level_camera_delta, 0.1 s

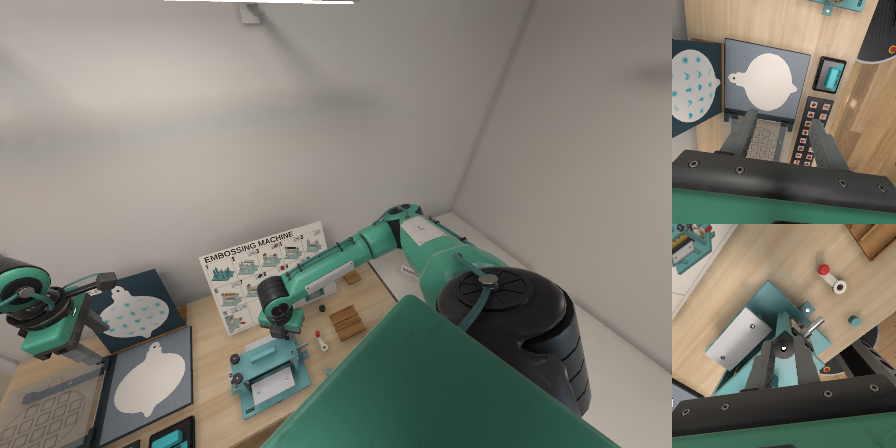R -143 706 310, 0 100 0, 99 0 -17, 22. L -495 510 208, 0 100 0, 43 0 -90, 59. Base. Camera 844, 0 66 75, 100 0 0

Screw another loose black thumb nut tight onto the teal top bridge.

R500501502500557501478 L500500500 B500500500
